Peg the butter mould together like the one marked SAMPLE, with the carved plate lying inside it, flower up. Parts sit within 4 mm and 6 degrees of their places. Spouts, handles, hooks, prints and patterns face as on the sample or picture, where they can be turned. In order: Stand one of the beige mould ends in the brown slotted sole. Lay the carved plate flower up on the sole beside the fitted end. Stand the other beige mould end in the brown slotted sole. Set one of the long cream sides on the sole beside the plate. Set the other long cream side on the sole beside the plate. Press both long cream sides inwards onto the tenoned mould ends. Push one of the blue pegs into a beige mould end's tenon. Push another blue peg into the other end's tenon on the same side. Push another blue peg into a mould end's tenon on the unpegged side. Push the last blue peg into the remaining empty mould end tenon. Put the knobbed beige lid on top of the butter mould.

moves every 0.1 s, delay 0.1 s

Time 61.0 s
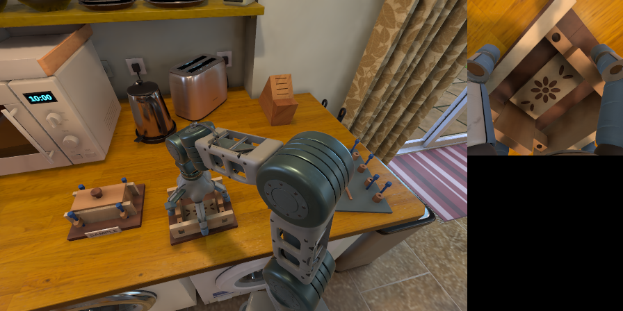C545 R471646333500600500473500596160t500410657i590500657m500590657r410500657e521555288 E521545

Rt500524504m500485504
Rt500527502m500485503
Rt500527500m500484502
Rt500526498m500484502
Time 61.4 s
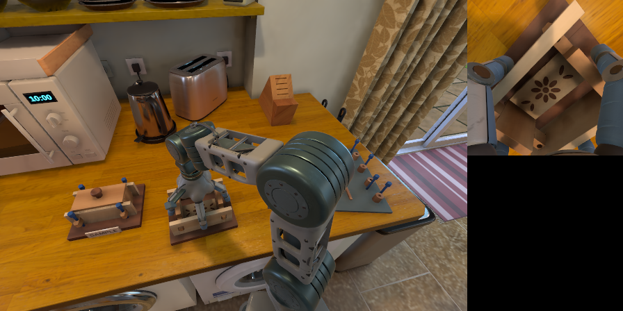C545 R471646333500600500473500596125t500433661i590500657m500577661r410500657e521555288 E521545

Rt500521497m500484502
Rt500515497
Rm500484501
Rm500484501
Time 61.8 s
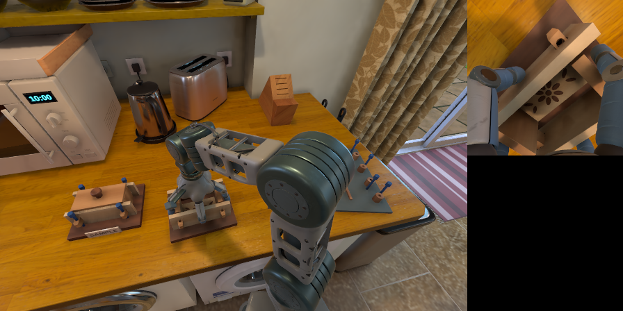C545 R471646333500600501473499596103t500451660i590500657m500573661r410500657e521555287 E521545

hold
Rt500509498m500487501
Rm500489501
Rt500510496m500494499
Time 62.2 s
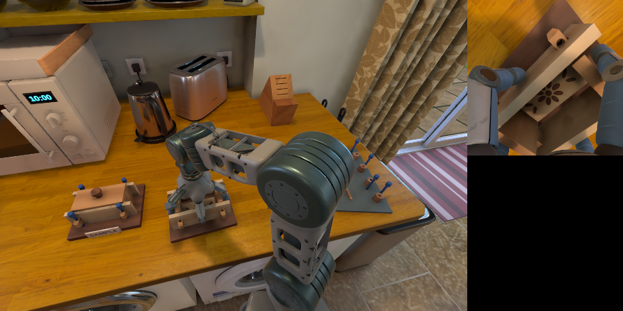C545 R471646333500600501473499596098t500451660i590500657m500569661r410500657e521555287 E521545

Rt500503497m500488500
Rt500497497
Rt500489499
Rt500485501
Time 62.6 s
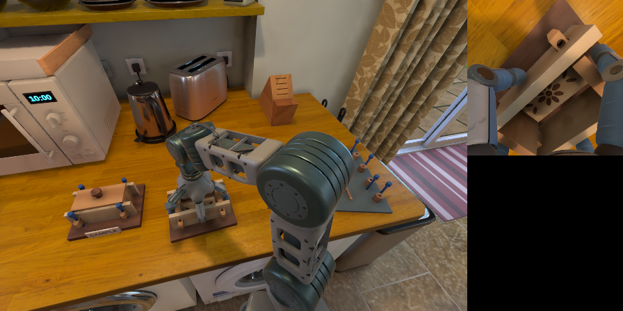C545 R471646333500600501473499596098t500451657i590500657m500568661r410500657e521555287 E521545

Rt500487502
Rt500495503m500493500
Rt500505501m500493499
Rt500508500m500492499
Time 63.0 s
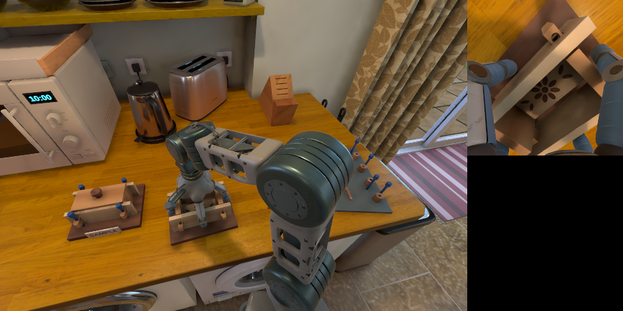C545 R471646333500600500473500596106t500436659i590500657m500560662r410500657e521555288 E521545

Rt500507500m500491500
Rt500506500m500492500
Rt500509500m500491500
Rt500512499
